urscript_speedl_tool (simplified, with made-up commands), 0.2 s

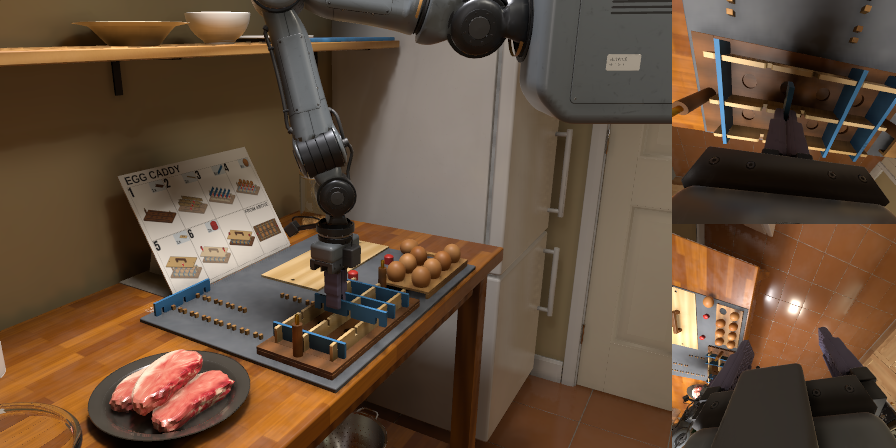R 533 116 1410, 0 100 0, 100 0 -6, 94. L -4 476 1024, 0 100 0, 55 0 84, 5. Base. Camera 559, 0 30 95, 100 1 0

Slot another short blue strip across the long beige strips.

right: speedl(in_tool([0.000, 0.000, 0.000, 0.00, 0.00, 0.00]), a=5)
right: rq_move(0)
left: speedl(in_tool([0.011, 0.010, -0.062, 0.00, 0.00, 0.00]), a=5)
left: rq_move(255)
set_base([0.000, 0.000, 0.00])
